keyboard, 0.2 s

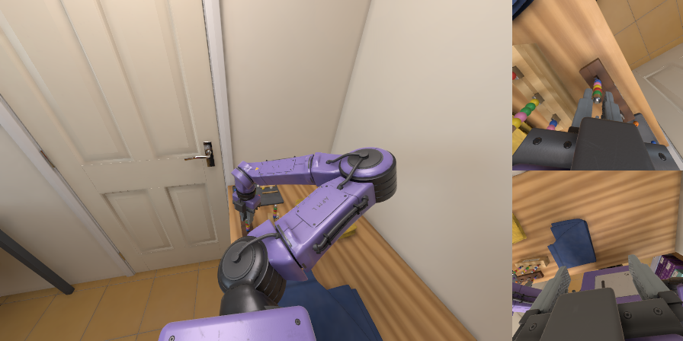R 299 138 -11, 0 100 0, 10 0 -99, 94. L -35 526 460, 0 100 0, -84 0 55, 19. Base. Head 84 33. Camera 635, 0 55 84, 100 0 0

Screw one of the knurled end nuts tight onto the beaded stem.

L> q24
